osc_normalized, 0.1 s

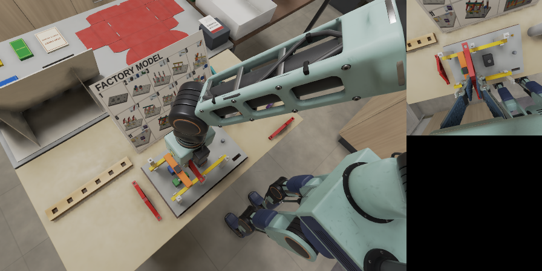R 396 300 192, -1 1 -100, 1 -100 -1, 11. Base. Camera 283 408 741, 24 -32 -92, -63 -77 10

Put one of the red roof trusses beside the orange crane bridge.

[0.002, -0.028, -0.008, 0.000, 0.000, 0.000, 1.00, 0.000, 0.000, 0.000]
